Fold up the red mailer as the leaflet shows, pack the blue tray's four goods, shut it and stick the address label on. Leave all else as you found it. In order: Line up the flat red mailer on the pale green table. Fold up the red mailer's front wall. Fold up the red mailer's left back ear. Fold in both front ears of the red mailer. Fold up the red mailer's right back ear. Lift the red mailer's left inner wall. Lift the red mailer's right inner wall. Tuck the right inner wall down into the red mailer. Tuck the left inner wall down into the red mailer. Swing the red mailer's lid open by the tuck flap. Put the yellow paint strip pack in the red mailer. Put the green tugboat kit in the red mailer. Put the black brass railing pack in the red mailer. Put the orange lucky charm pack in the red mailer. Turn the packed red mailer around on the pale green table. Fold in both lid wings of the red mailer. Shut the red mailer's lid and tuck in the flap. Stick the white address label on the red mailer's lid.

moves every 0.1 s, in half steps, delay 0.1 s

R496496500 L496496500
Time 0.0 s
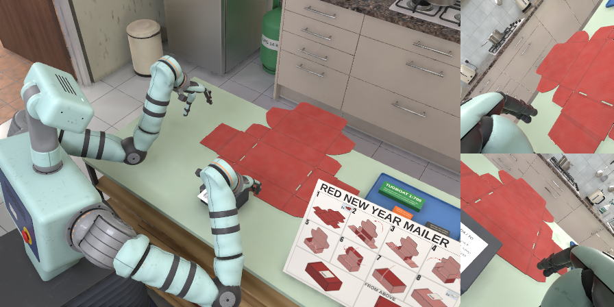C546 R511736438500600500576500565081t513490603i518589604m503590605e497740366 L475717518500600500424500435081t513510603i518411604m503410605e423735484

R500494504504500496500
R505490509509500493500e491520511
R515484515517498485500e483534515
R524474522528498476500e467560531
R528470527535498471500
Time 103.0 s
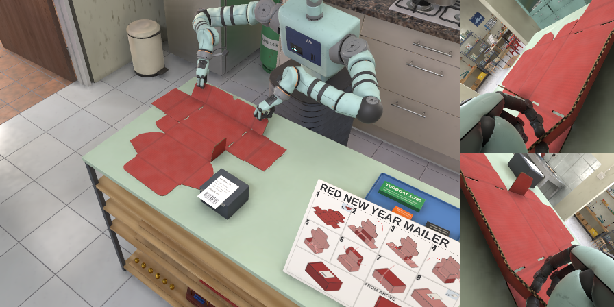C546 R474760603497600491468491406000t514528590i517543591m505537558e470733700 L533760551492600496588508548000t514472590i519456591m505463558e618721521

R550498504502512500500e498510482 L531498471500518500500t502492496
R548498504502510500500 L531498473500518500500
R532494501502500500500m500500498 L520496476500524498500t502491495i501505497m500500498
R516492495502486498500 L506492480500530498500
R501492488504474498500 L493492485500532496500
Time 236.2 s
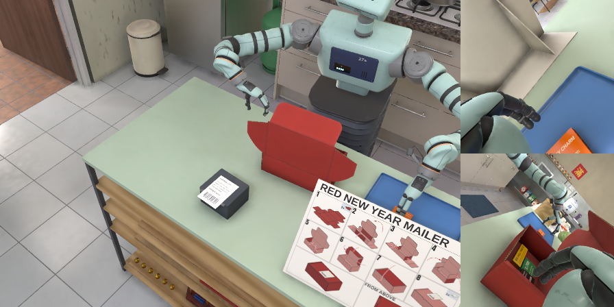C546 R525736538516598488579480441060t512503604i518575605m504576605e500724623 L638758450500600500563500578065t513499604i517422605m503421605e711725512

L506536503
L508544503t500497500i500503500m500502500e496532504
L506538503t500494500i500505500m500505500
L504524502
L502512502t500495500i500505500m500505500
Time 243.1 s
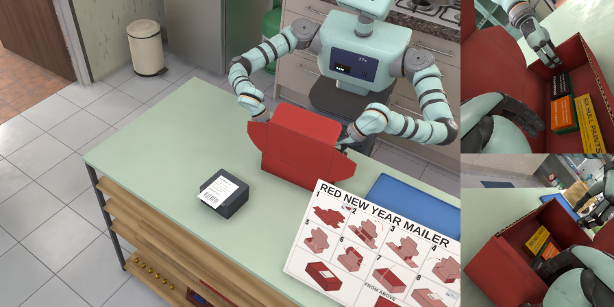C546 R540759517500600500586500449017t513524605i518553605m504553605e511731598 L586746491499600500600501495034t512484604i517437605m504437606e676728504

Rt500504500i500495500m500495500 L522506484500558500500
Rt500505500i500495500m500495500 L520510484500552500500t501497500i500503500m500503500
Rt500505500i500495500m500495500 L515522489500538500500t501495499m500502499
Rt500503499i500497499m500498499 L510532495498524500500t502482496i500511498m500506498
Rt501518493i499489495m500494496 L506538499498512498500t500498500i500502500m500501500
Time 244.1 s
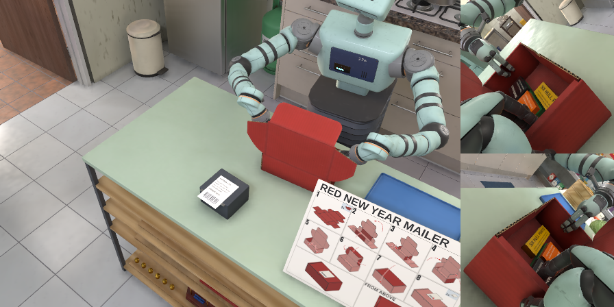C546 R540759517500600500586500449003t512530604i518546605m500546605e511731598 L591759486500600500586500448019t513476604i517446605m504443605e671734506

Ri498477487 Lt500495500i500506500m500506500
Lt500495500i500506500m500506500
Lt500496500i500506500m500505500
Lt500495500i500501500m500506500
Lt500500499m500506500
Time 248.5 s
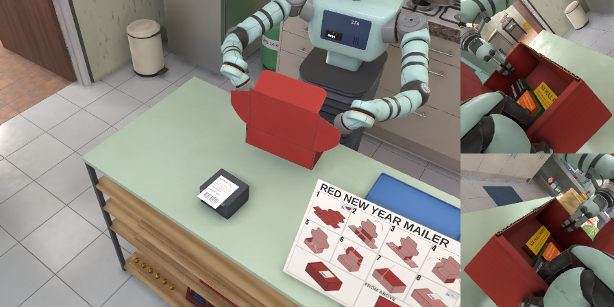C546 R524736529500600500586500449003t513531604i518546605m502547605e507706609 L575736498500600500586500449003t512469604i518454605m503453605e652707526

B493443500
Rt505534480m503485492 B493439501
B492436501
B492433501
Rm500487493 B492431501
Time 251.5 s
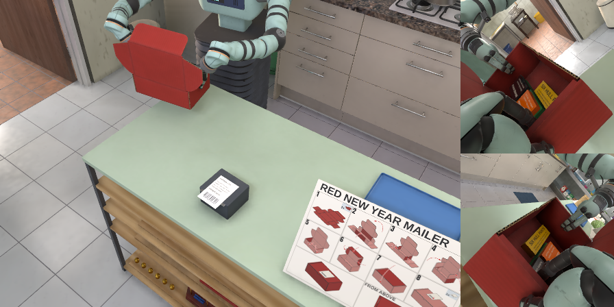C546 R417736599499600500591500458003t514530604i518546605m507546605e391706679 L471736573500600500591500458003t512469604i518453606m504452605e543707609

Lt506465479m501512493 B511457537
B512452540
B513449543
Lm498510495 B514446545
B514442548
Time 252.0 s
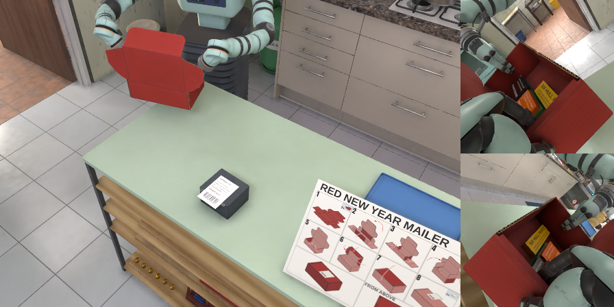C546 R410736591500600500596500473003t514530604i518546605m507546605e374706666 L468736573500600500596500472003t513469604i518454606m507453605e534707620

B515439551
B516437553
Rt505535479i498477487m498487492 Lm500511494 B517435554
B518433556
B518432558
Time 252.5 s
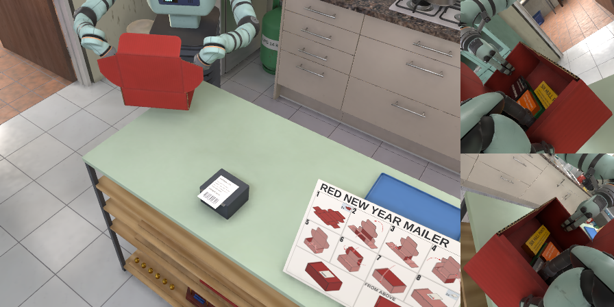C546 R403736579500600500600500492003t513530604i518546605m502546605e353706646 L463736573500600500600500492003t513469604i518454606m504453605e519707631

B518431558
B519430559
B519429560
B519429559
B518430559
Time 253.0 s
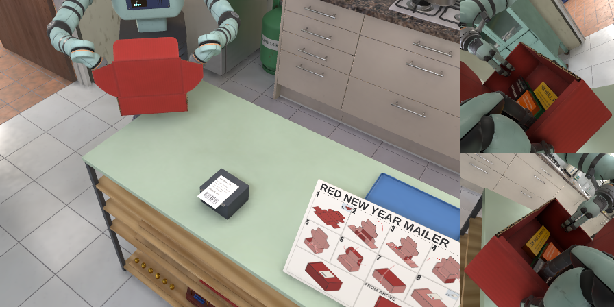C546 R398736564500600500599500516003t512530604i518546605m501546605e335706617 L458736572500600500599500515003t513469604i518454606m505453605e499707641

B518430559
B518431558
B518433556
B517435555
Rm504486492 B517436553
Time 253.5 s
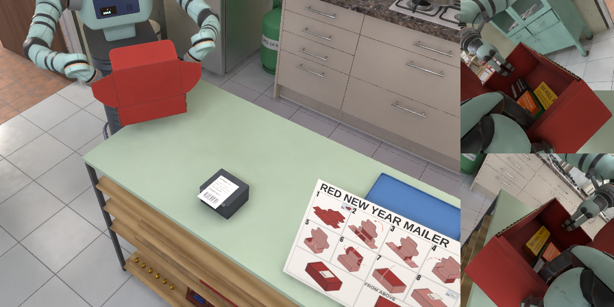C546 R397736548500600500593500537003t512530604i518546605m501546605e323706586 L453736569500600500593500536003t513469604i518454606m505453605e478707646

B516438551
B515441549
B514445547
B513448544
B512451541
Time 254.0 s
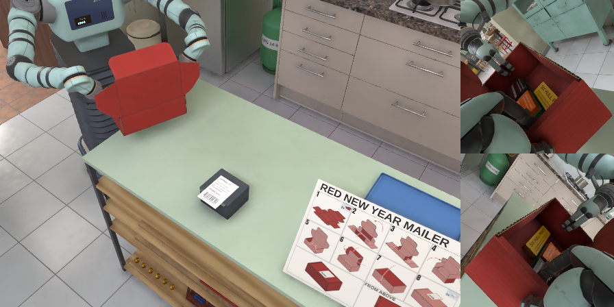C546 R399736534500600500584500554003t512530604i518546605m501546605e319706557 L450736566500600500584500554003t513469604i518454606m505453605e459707646

B511455538
Rt505535480m503485492 B510459534
B509463530
B508468527
Rm499487493 B506473523
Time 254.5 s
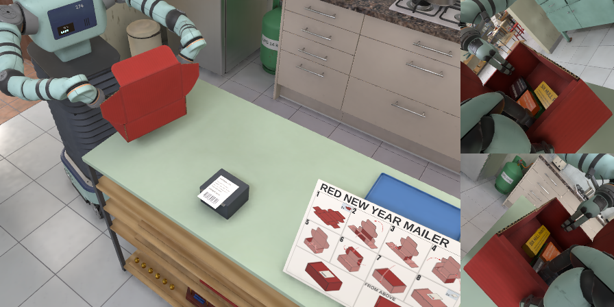C546 R401736525500600500576500565003t513530604i518546605m505546605e319706536 L448736563500600500577500564003t513469604i518454606m505453605e446707644

B505477519
B504482515
Rm496489494 B503487511
B502492507
Rm498487493 B501496503
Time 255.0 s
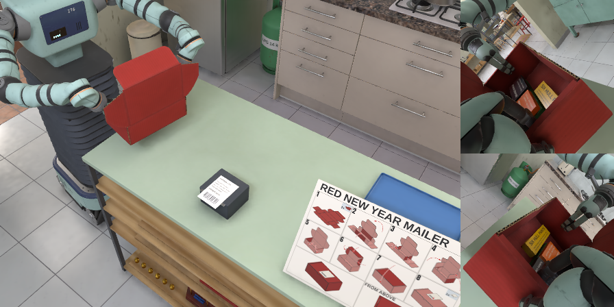C546 R403736521500600500572500569003t513530604i518546605m505546605e320706526 L447736562500600500573500569003t513469604i518454606m505453605e440707643

Rm501486492 B500497503
B500493507
Lt507465479 B501488511
B501483516
B502477520
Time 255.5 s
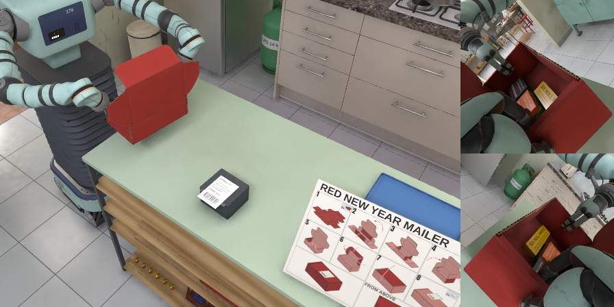C546 R404736521500600499570501571003t513530604i518546605m503546605e321706523 L447736563500600500571500571003t513469604i518454606m505453605e437707643

B502472525
B502468529
B503463534
B504458538
B504454541
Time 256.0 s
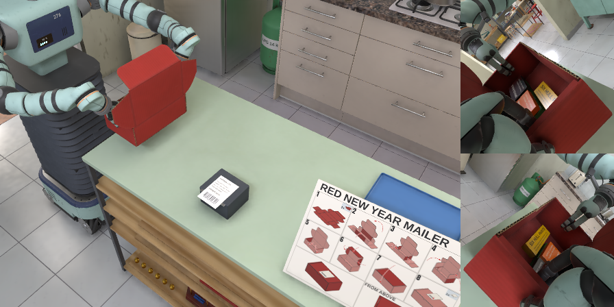C546 R407736518500600499562501579003t513530604i518546605m503546605e324706511 L445736564500600500562500578003t513469604i518454606m505453605e427707642

B505451545
B505447549
B505443551
B506440554
B507437557
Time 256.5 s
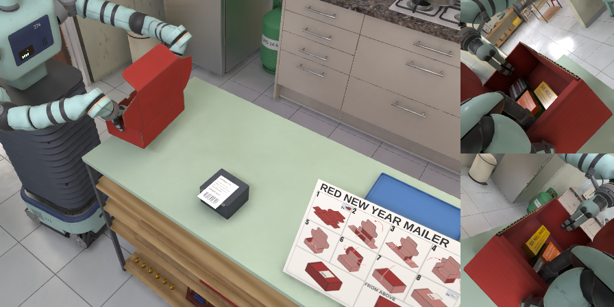C546 R412736512500600499544500590003t513530604i518546605m503546605e333706487 L440736565500600500545500589003t513469604i518454606m505453605e405707637

B507435559
B507433561
B508431563
B508429564
B508428565
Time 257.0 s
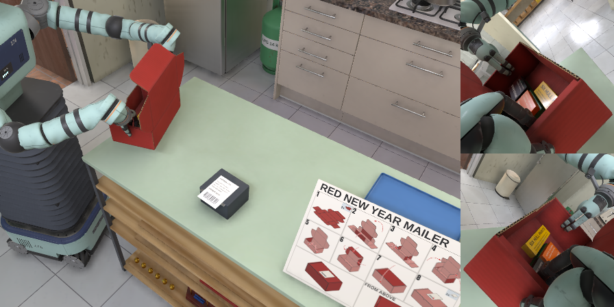C546 R419736507500600500524500597003t513530604i518546605m503546605e345706468 L435736565500600500525500597003t513469604i518454606m505453605e388707629

B508428566
B508428566
B508427566
B508428566
B508428565
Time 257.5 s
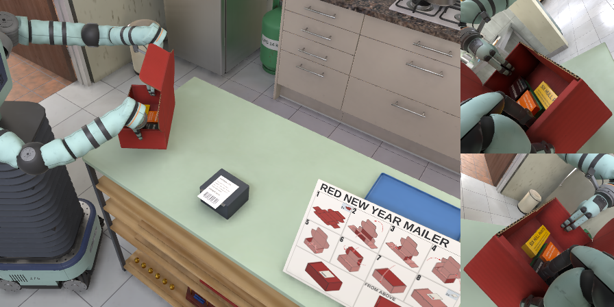C546 R429736503500600500496500600003t513530604i518546605m503546605e371706444 L428736563500600500497500600003t513469604i518454606m505453605e363707610

B508429564
B508431563
B508433560
B507435558
B506438557
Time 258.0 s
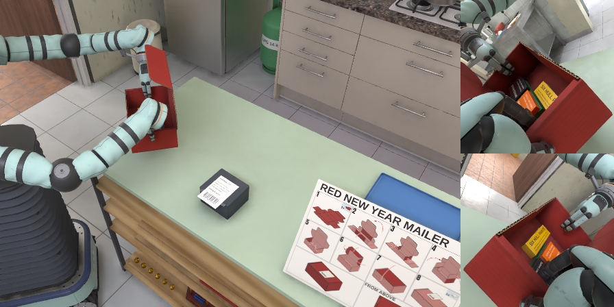C546 R438736501500600500475500597003t513530604i518546605m503546605e391706433 L424736560500600500476500597003t513469604i518454606m505453605e351707594

B506441554
B506444551
B505447548
B505451545
B504455541
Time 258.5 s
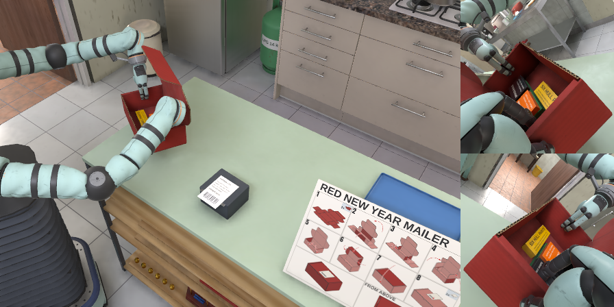C546 R446736502500600500456500590003t513530604i518546605m503546605e414706426 L420736557500600500457500590003t513469604i518454606m505453605e342707576

B503459537
B503464533
B503468529
B502473524
B502478520
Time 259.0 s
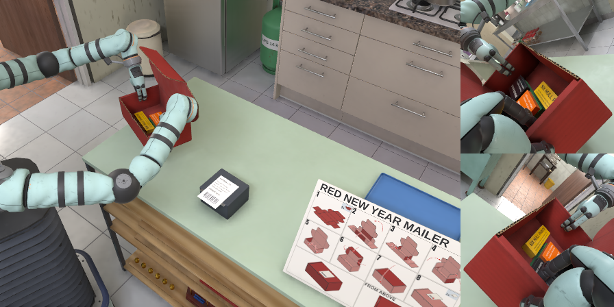C546 R451736504500600500445500583003t513530604i518546605m503546605e431706424 L419736554500600500445500584003t513469604i518454606m505453605e338707562

B501483516
B501488511
B501493506
hold
hold
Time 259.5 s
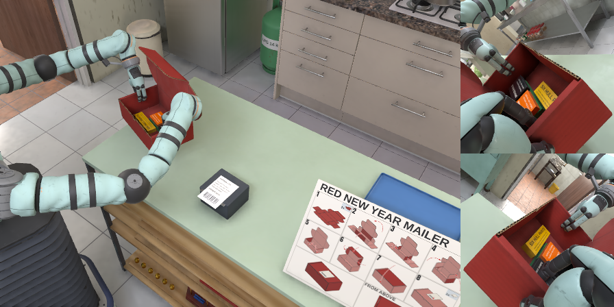C546 R453736505500600500441500581003t513530604i518546605m503546605e437706423 L418736554500600500442500581003t513469604i518454606m505453605e337707557

hold
hold
hold
R498506496 L498506496
R499520494 L497520494
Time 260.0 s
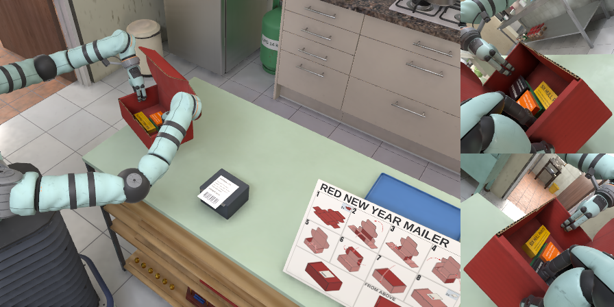C546 R452736505500600500441500581003t513530604i518546605m503546605e437706423 L418736554500600500442500581003t513469604i518454606m505453605e337707557

R501538494500498500500 L495538490500498500500
R503552492 L497552488
R503562490500498500500 L497560486500498500500
R501560490 L495560486
R501550492t505534480m501485491 L495550488500498498500
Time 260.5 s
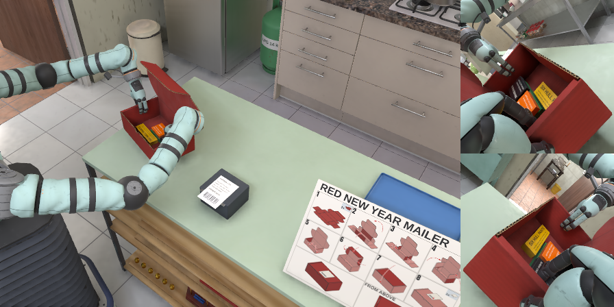C546 R454750503500600500440500580003t513530604i518546605m503546605e435712423 L418750551500600500440500580003t513469604i518454606m505453605e336714555

R499540494t504527487i499482491m501489494 L497538492t505472486i499521489m500508497
R498526496t501510497i499494498m500496498 L496526496t501490497i499508497m500503499
R498514498t500499500i500501500m499500500 L498514498502500500500t500501500i500499500m500499500
R498504498i501501500m499501500 Lt500501500i501499500
R498500498500498500500t500499500i501502500m500502500 Lt500501500i501498500m500498500
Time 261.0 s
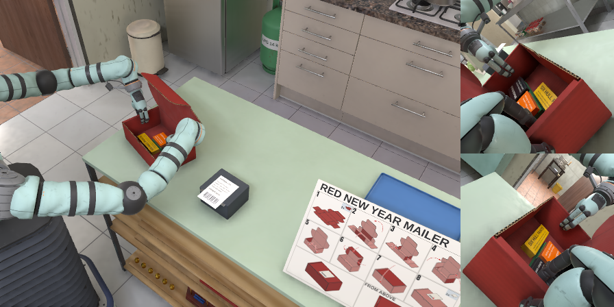C546 R454759502500600500440500580006t512528604i517547605m503547605e434718423 L418759550500600500440500580007t513471605i517452606m505452605e335720553

Rt500498500i500502500m500502500 Lt500502500i500498500m500498500
Rt500495500i500506500m500507500 L498498498t500505499i500493499m500494499
Rt500489500i500513500m500511500 Lt500511500i500488499m500489500
Rt501491500i500511500m500511500 Lm499490500
Lt500506500
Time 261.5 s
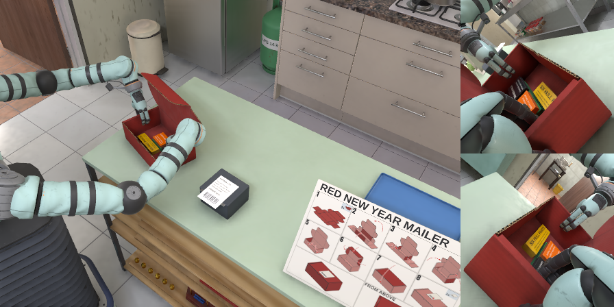C546 R454760502500600500439500579027t512519604i518559605m503558606e433718423 L418759550500600500440500580027t513480604i518441605m505441605e335720553

Rt500498500i500502500m500503500 Lt500502500i500498500
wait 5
L498498498
hold
hold
hold
R498484498t500496500i500504500m500504500 L498482498t500504500i500496500m500496500
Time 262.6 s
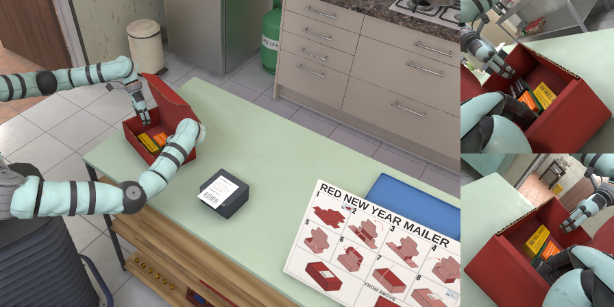C546 R454759502500600500439500579031t513517604i518561605m503561606e433718423 L418760550500600500440500580031t513482604i518439605m504439605e335720553

R500466498t500498500i500503500m500502500 L496464498t500503500i500497500m500497500
R503446490502498500500t500493500i500508500m500507500 L490446501498500498500t500508500i500492500m500492500
R506430480506498503500t500488500i500511500m500511500 L481432508494500495500t500512500i500489500m500488500
R509428463509496507500i500510500m500511500 L466428517491502493500t500511500i500490500
R514436451513492507500 L457434526491506489500
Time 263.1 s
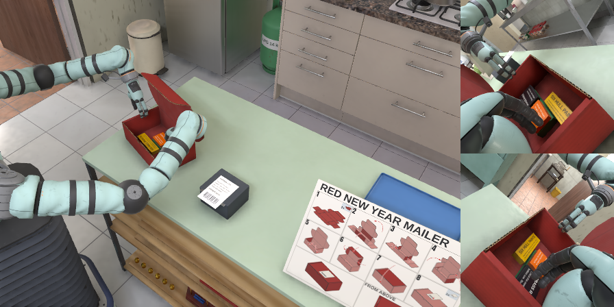C546 R455747500499600503438497579051t512508605i518571605m503571606e436714420 L415747551503600498440503580051t513492605i518428605m504428605e333716556

R517442463514486497500 L470442525499514486500
R517446485513480487500i500501500 L490446519510520483500
R517450512512476473500 L515448513524526482500
R517450530512472461500 L533450511534528481500
R517450538510470457500 L539450508540530479500
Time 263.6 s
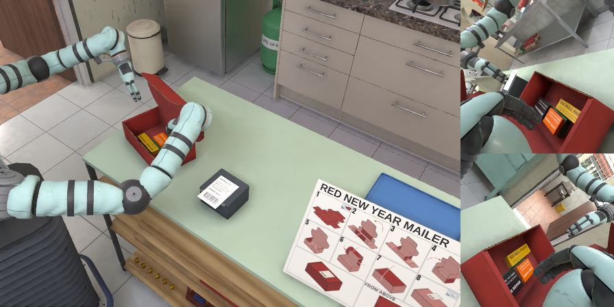C546 R461732496510598516425497566059t512503604i518575605m503576606e438708416 L414732557518598506456503590060t513497604i518425605m504425605e329710561

R515450537510470457500 L540450506540530479500
R513452535510472459500 L537452507538528479500
R515456531510474461500 L536456507536526481500
R510466525507480468500 L526466504527518486500
R507478515506488480500 L516478501519512490500
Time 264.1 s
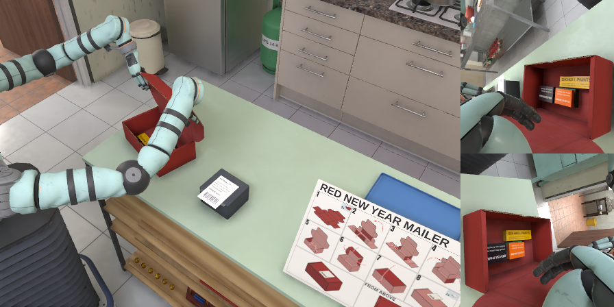C546 R467720507540586531414524544060t512503604i518575605m503576606e438700425 L425720560540586530479476595060t513497604i518425605m504425605e339702557

R501488506503494490500 L506488499
hold
hold
hold
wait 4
R504508502 L504506504
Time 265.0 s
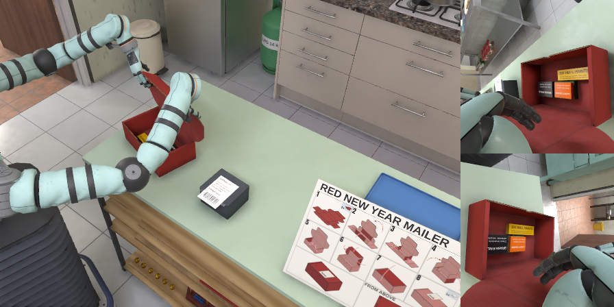C546 R468718508544583534414529541060t512503604i518575605m503576606e437699427 L427718561544583534482471594060t513497604i518425605m504425605e340701557

R509520507 L509518509
R515530511502502498500 L513530513502498498500
R517534512506506499500 L515534513501496494500
R506524505512512499500 L508524505499490488500
R494518497518518500500t505502501i500497500m501497500 L496518496498482482500t504498501i500504500m500503500
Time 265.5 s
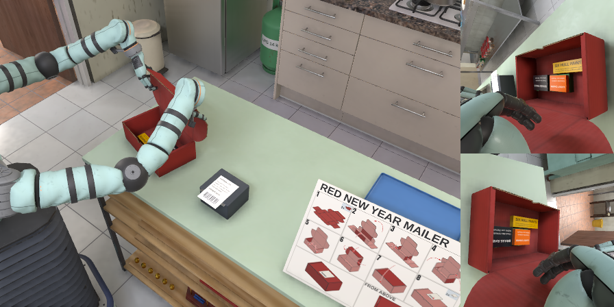C546 R471724511546582535415528545064t506499603i518575605m503576606e436701429 L430724564546581535479472593064t507501604i518425605m504425605e342703555

R488512495524522500500t508502501i500495500m501495500 L493512491494476479500t507498501i500506500m500505500
R489508493526526504500t510502502i500495500 L491508491488474477500t509498501i500506500
R491506491523524510500t510502502i500495500m500495500 L489506493486476479500i500505500m500505500
R493504491521524512500t511502502i500495500m500495500 L488504495483476482500i500505500m500505500
R493504491519524512500t510503502i500495500m500495500 L488504495481478484500t510498501i500505500m500505500
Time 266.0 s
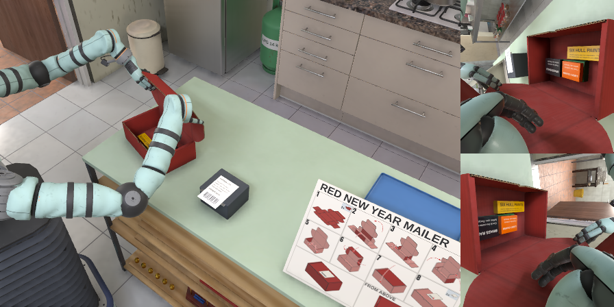C546 R468724509553574541427516567062t502495603i518569605m504570606e437712417 L428724562553574542454484587059t503503603i518432605m504431605e331714558

R493504489519522514500t510503502i500495500m500494500 L488506497481478484500i500505500m500505500
R493504489519520514500t510503502i500495500m500494500 L490506495483480484500t510499502i500505500m500505500
R491506491517518512500i500495500m500494500 L490506495485482487500i500505500m500505500
R491500493515514509500i500495500m500494500 L488508495487484489500t511499502i500504500m500505500
R487498491513512507500i500495500m500494499 L487504493489486489500t508499501i500504500m500505500
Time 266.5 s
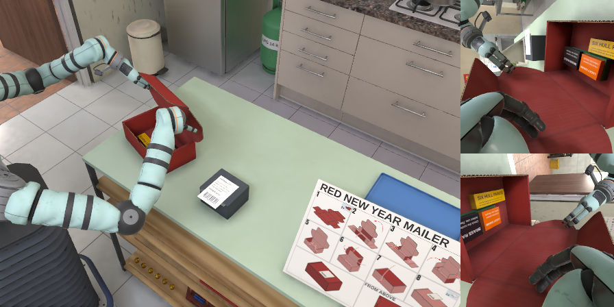C546 R466725507555573542441498581052t512497604i518561605m504561606e435720409 L425725560554572543437501578051t508502604i518440605m504438605e323722559

R485496489512512505500i500495500m500494499 L485498489491488489500i500504500m499505500
R485496487512512503500i500495500m500494500 L483498486491490489500i500504500m499505500
R485498489510510505500i500495500 L485498489493490491500i500504500m500505500
R487500493508508505500i500495500m500495500 L489500491495492493500i500504500m500505500
R488502495i500495500m500495500 L493502489496496496500i500505500m500505500
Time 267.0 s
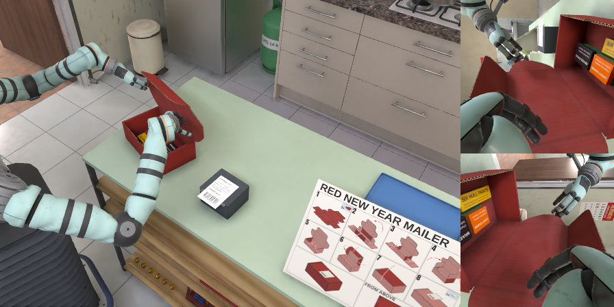C546 R463725504556571543451487586043t512497604i518554605m504553605e433726403 L422725558556571543430513570044t512502604i518446605m503446605e318728558

R488502495i500495500m500495500 L493502487i500505500m500505500
R486502495i500495500m500495500 L493502487i500505500m500505500
R484500497i500495500m500495500 L493500487500498500500i500505500m500505500
R482500500502502500500i500494500m500495500 L495500484i500505500m500505500
R482500502t500501500i500496500m500499500 L498500482498498500500i500505500m500505500
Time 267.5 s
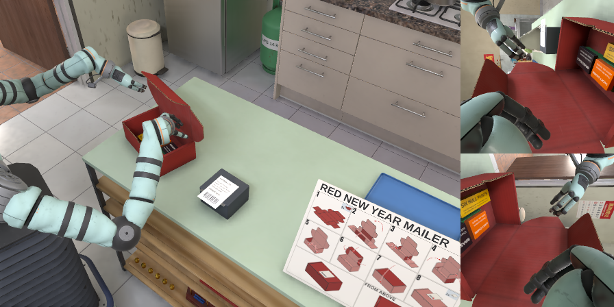C546 R460727503556571543452485586036t512497605i518546606m504545606e432728401 L420726555556570544428515568036t512502604i518453605m503453605e316731557

R479500506502502502500t501519501i499489495m500495497 L500500480496498498500t501492501i499505498m500502499
R479500508504504504500t500502500i500498500m500498500 L502500478496496498500t501473499i499514493m501507496
R483500509504506502500t500502499 L504500480496494498500t500496500i500502500m500502500
R485498509504506502500t500500499 L503498484496494496500t500499499
R489496507504504502500 L503498490t500500499
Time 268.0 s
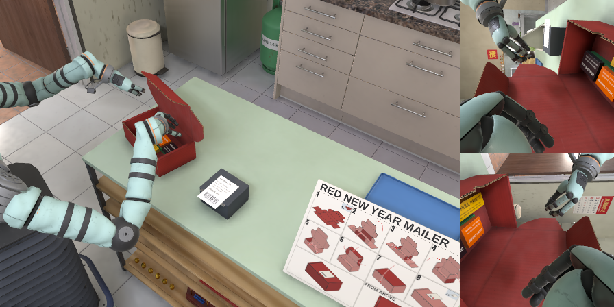C546 R455727506556571543456481588024t513504605i518541605m504541606e430731403 L421727549556571543426519564019t513491605i519460605m504459605e317734554

R491496505504502502500t500507500 L503498492498498498500t500490500i499498501
Rt500510500 Lt500489500
R498498500t500512500i500501500 Lt500490500
Rt500511500 L498496500t500491500
Rt500510500 Lt500492500
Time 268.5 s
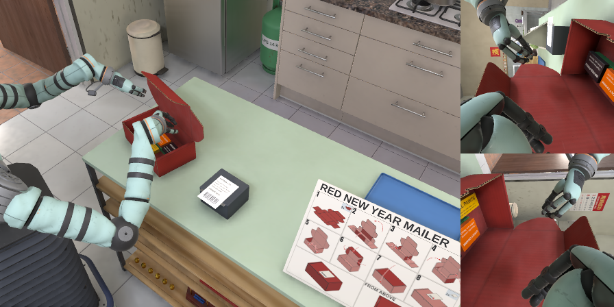C546 R454727507556571544457479588010t513518605i517539604m504541606e429732404 L422727549556570543426520564007t513478604i518458605m503459605e318734553

Rt500509500 Lt500493500
Rt500508500 Lt500494500
R500496502500502500500t500507500 L502496500t500494500
R503494506t500507500 L506494503t500494500
R505490510t500507500 L512492505t500494500
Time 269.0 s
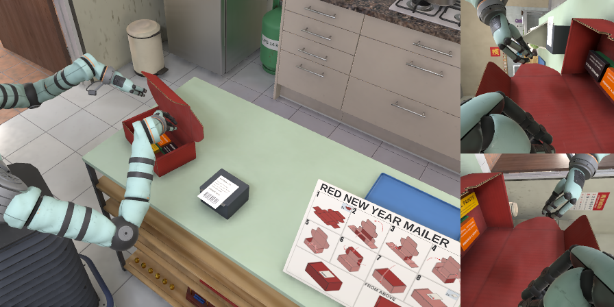C546 R455727507556571543458479588000t513528605i517538604m504541606e429732404 L423727549556570543426520564000t513469605i518458605m503459605e318734553

R509488517t500507500 L517488508t500494500
R503494512504498496500t500508498i500501500m500499499 L512492503501502494500t502483493i499512495m501505497
R492502499513496491500t500506498i500499500 L495502493503506486500i499512495
R479514484519492488500t501504498i500499500 L479514484508510479500t501493497i499505498m500502499
R470524473524488484500t501505499 L468524479510512473500t500498499i497502499m499500500
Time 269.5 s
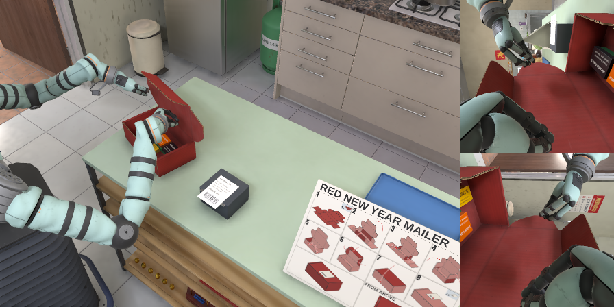C546 R455727509558565549455476586000t512533605i518540605m504541605e429732406 L425727549562566543429524566000t513463604i520459605m504460604e319735553

R467530469528486482500t501505498 L462530477511514469500t500499500i498501500
R468536471528484480500 L464536477511514467500t500498499
R472540475528484480500 L470540481511516469500i500503499e436534480
R476542480528484480500 L473544484513518469500e438510498
R482540482524486482500e498488450 L477540484512516473500
